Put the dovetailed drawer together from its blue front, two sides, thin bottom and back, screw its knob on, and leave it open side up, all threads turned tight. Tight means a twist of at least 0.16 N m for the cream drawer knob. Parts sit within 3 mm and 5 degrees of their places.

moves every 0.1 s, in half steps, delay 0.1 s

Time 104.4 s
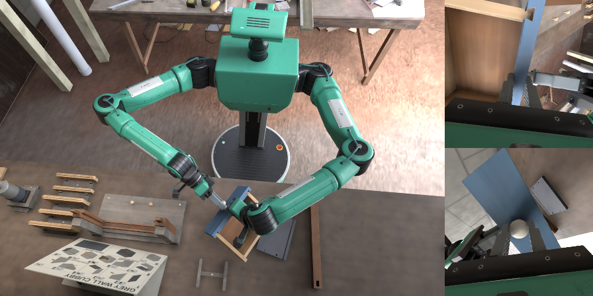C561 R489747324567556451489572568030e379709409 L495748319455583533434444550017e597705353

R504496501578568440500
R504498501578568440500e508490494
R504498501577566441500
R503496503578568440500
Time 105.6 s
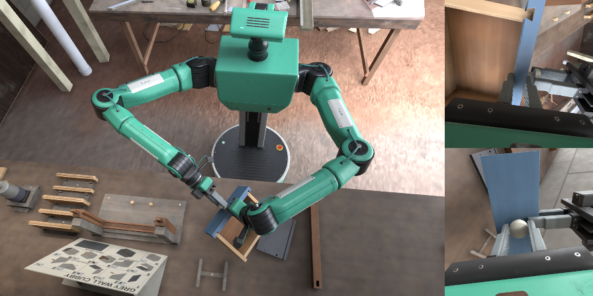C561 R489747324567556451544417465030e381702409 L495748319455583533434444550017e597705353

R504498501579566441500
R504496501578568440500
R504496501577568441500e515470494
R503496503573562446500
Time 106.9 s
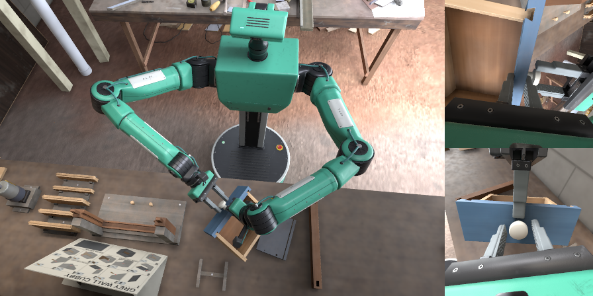C561 R489747324567556451453481414044e384691410 L495748319455583533434444550017e597705353

R502498504495496503500
R502498504469474522500
R501498506442450543500
R499498504427438554500
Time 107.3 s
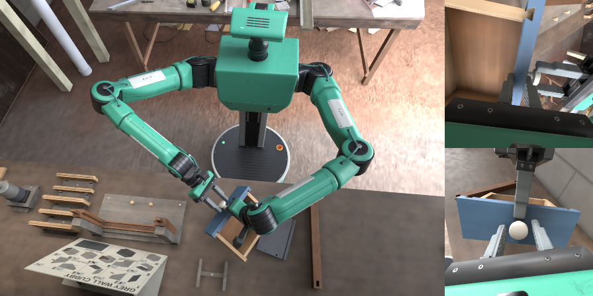C561 R489747324567556451461470413044e383693410 L495748319455583533434444550017e597705353

R500498503425436557500
R503498503425436557500
R503498503426438556500e499518494
R503498503426438556500
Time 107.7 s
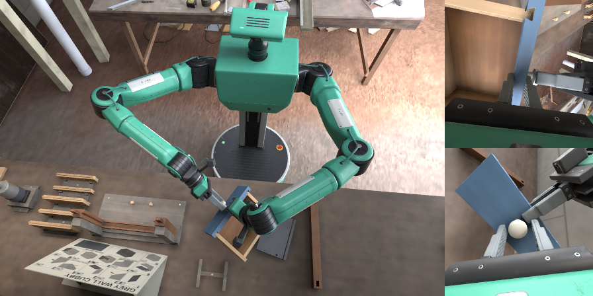C561 R489747324567556451520423440044e381700410 L495748319455583533434444550017e597705353

R503498503426436556500
R502498504426436556500
R502498504426438556500e497516497
R503498503425436557500
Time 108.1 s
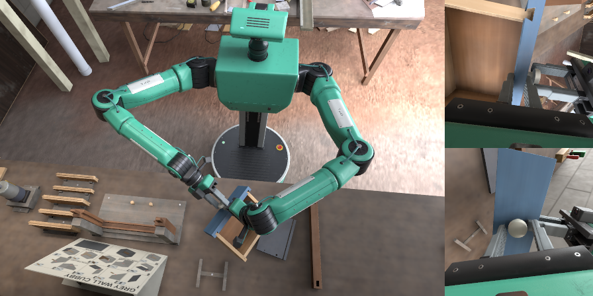C561 R489747324567556452566425505044e380704409 L495748319455583533434444550017e597705353

R503498503425436557500
R503498503426436556500e502512494
R503498503426436556500
R503498503426436556500
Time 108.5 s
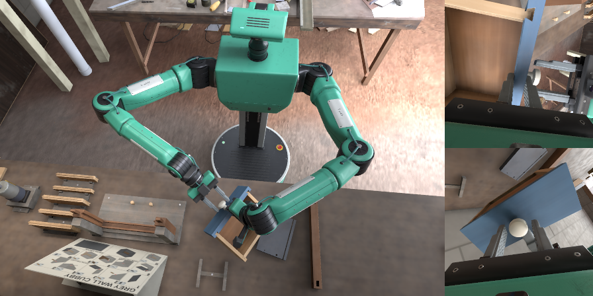C561 R489747324567556451569478569044e380706409 L495748319455583533434444550017e597705353

R502498504426436556500
R502498504426436556500e500508497
R503498503426436556500
R503498503426436556500
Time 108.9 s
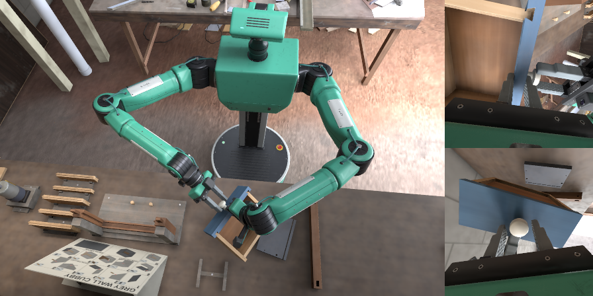C561 R489747324567556451533536587044e380708409 L495748319455583533434444550017e597705353

R503498503426436556500e501510496
R503498503424438555500
R503498503424436555500
R502498504426436556500e504504495
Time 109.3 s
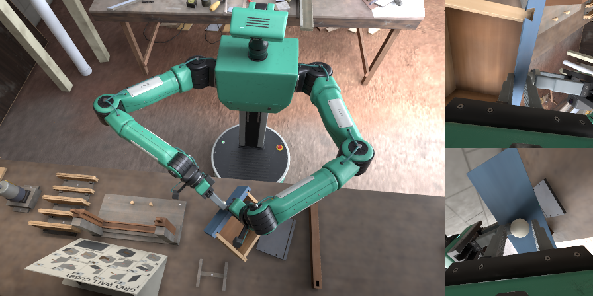C561 R489747324567556451466582547044e379710409 L495748319455583533434444550017e597705353

R500498503430440554460
R503496503457464534460
R503498503484486513467
hold
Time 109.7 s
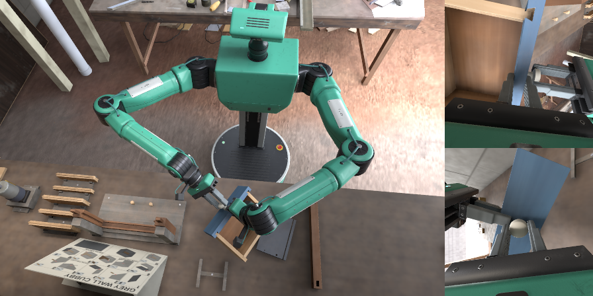C561 R489747324567556451431572489030e379711409 L495748319455583533434444550017e597705353

R503498503504504495500
R504498501529526477500
R504498501558550457500
R504498501573562446500
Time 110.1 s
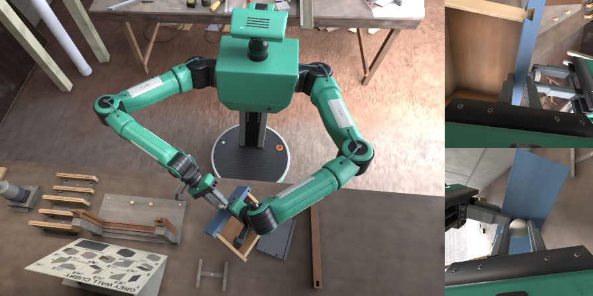C561 R489747324567556451435576499030e379711409 L495748319455583533434444550017e597705353

R504498501574564444500e505492494
R504498501574564444500
R506498502573562446500
R506498502574564444500e504494495
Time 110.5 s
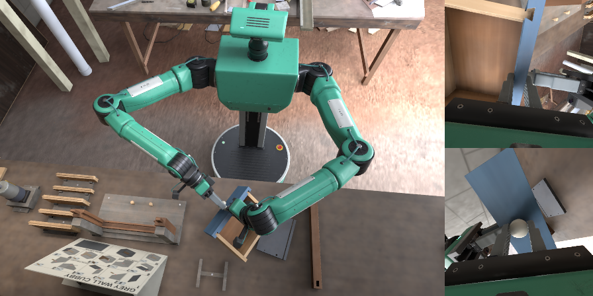C561 R489747324567556451481576562030e379709409 L495748319455583533434444550017e597705353

R504498501574564444500
R504496501574564444500
R504498501574564444500e504490495
R503498503574564444500
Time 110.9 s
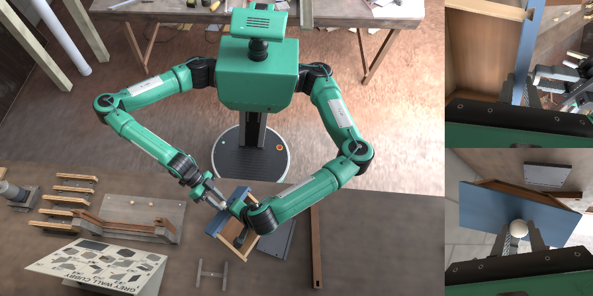C561 R489747324567556451541527587030e380708409 L495748319455583533434444550017e597705353

R505498504574564444500
R506498502574564444500e508488494
R504498501572564443500
R504496501572564443500
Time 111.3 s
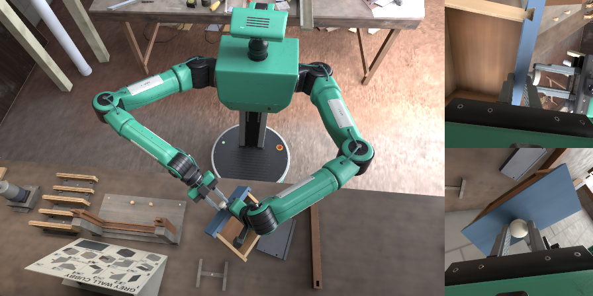C561 R489747324567556451573461555030e380705409 L495748319455583533434444550017e597705353

R503496503574562444500
R503498503574562444500e507486495
R504498501574564444500
R504496501573564446500
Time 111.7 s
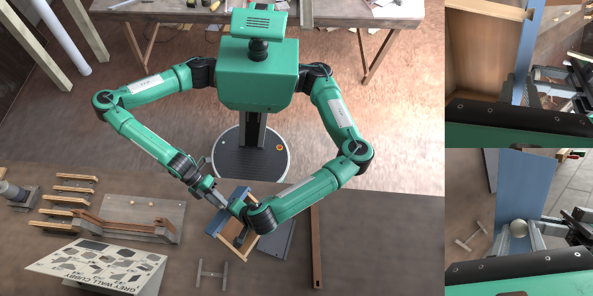C561 R489747324567556451558420487030e381703409 L495748319455583533433444550017e597705353

R504496501574564444500
R503498503574564444500e509480495
R503498503572564443500
R503496500572564443500
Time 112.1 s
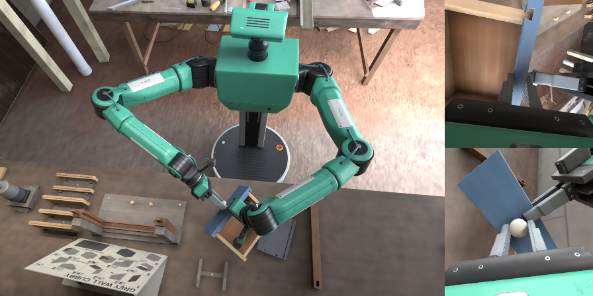C561 R489747324567556452506431428031e382699409 L495748319456583534434444550018e596705353

R504494498570562446500
R504492498545540464500
R503492497516516487500
hold
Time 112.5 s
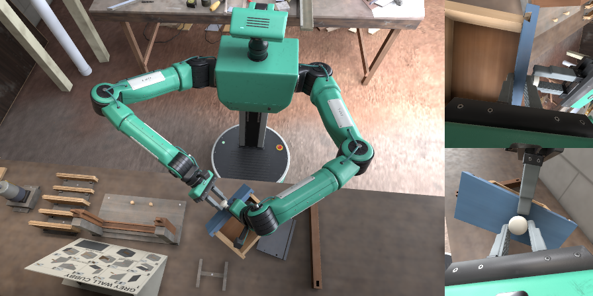C561 R490747325567556452458475413031e383695410 L495747318455583533433444549018e596705353

hold
R501494496498504499520
hold
hold
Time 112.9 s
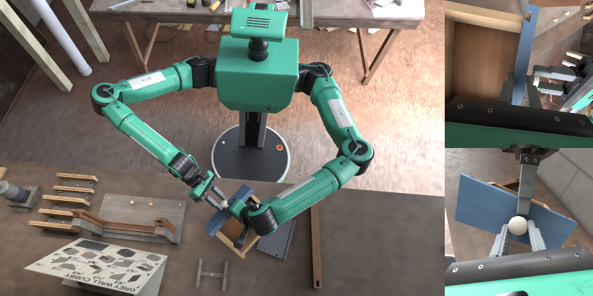C561 R489747325567556452457477413040e383694410 L495748318455583533434444550017e596705353

hold
R499494504
R483482517
R468468530 L503496503
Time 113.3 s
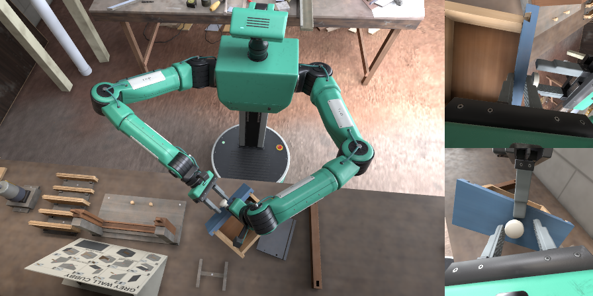C561 R489747324566556451456477413050e383694410 L495748319455583533434444550017e597705353

R460462537 L501500506496502499500
R457460537 L497510513492508501500
R448456535 L487540531480518502500
R439452530501498498500 L479570550472528503500
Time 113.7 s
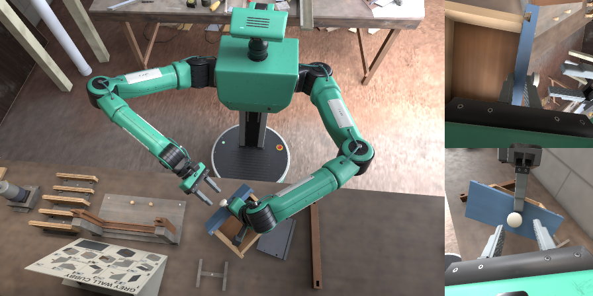C561 R481740331566556450455477414050e376696420 L494749320456584532435445553017e597705353

R431452524 L474578564467534502500
R425452516500500500500 L470578571466536501500e487510497
R423452509 L466570576464538499500e478500498
R425454506 L465562577466540498500
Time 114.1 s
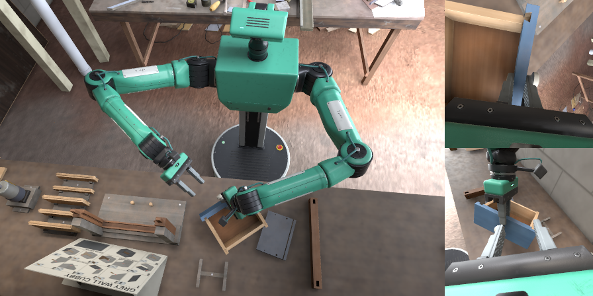C561 R466730335567556451456477413050e369701433 L488766332460589522452460578017e597708352

R435460504 L465556580464542497500
R448468501 L464554582463544495500
R472480500 L468558577464546494500
L473566568468542492500
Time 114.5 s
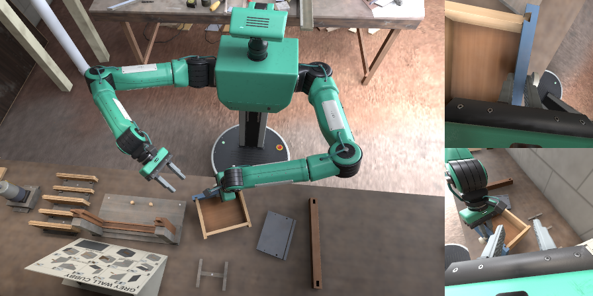C561 R452722335567556451456477413050e366704441 L481778347466594510475481595017e588707352

L484576541479528494500
L496578515490512497500
L504558501e484532497
R504498501 L504528498500498500500e493514499
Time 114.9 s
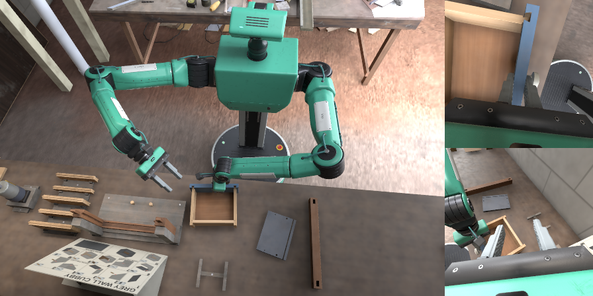C561 R449721335567556451456477413050e366704441 L475796358472596500501500600017e577711352

L503510500e494504501
Re501496498 L503506503
L503504503
L503504503
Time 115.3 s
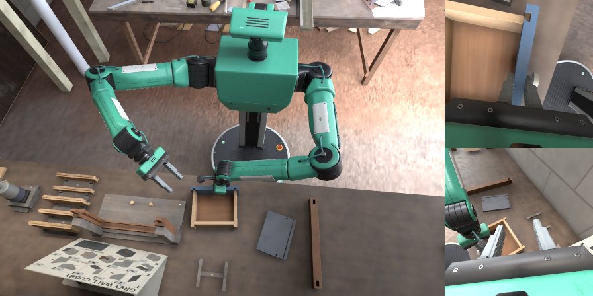C561 R449721335567556451456477413050e366704441 L475801358472596500501500600017e576713352

hold
hold
hold
L502502501502500501514
hold
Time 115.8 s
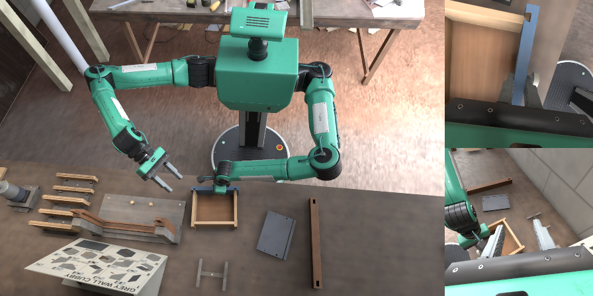C561 R450721335567556451456477413050e366703441 L475802358472596500501500600017e576713352

hold
hold
L503476503
L503436503
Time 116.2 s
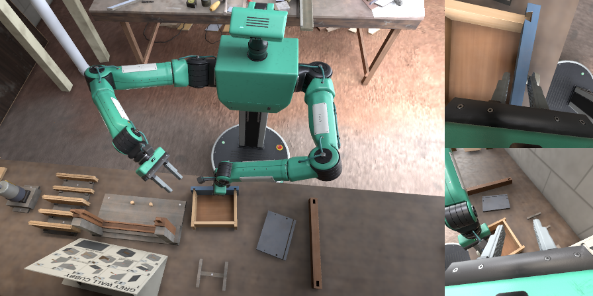C561 R450721335567556451456477413050e366703441 L475802358472596501501499600031e576714352

L502400501
L500376503
L502396504
L503448503
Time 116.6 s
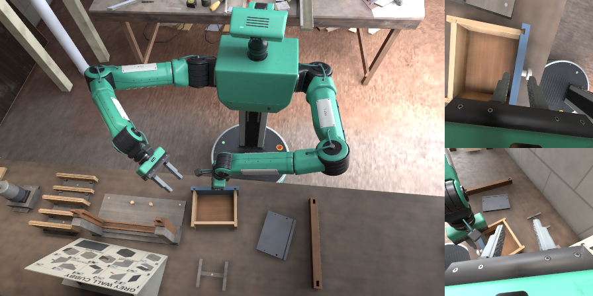C561 R450721335567556451456477413050e366703441 L475781358472596500500500600031e579704353

hold
hold
hold
hold
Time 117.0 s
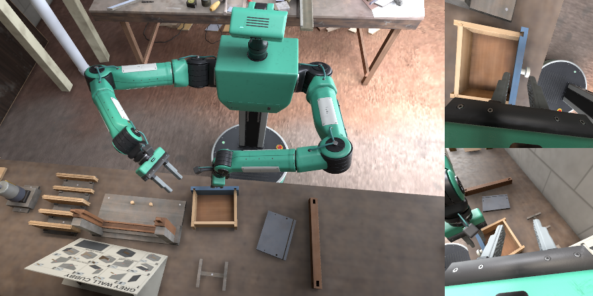C561 R450721335567556451456477413050e366703441 L475777358472596501501500600031e581701353

hold
L502498504
hold
hold
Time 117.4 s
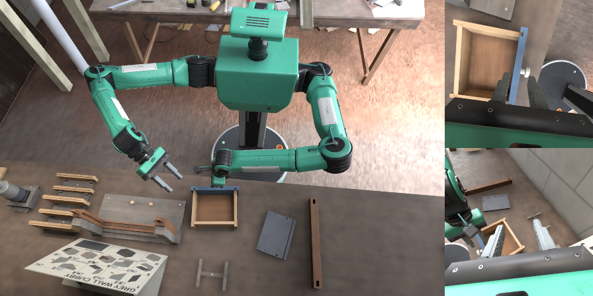C561 R450721335567556451456477413050e366703441 L475777358472596501501499600031e580701353

hold
hold
hold
hold
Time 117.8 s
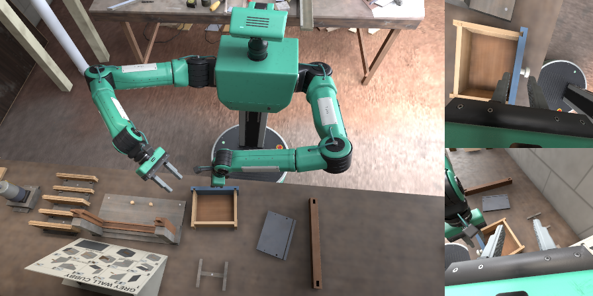C561 R450721335567556451456477413050e366703441 L475777358472596501501500600031e580701353

hold
hold
hold
hold
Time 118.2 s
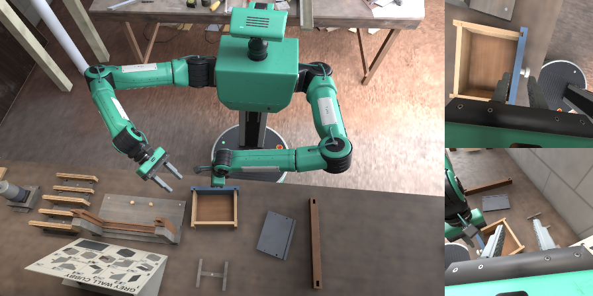C561 R450721335567556451456477413050e366703441 L475777358472596501501500600031e580701353

done
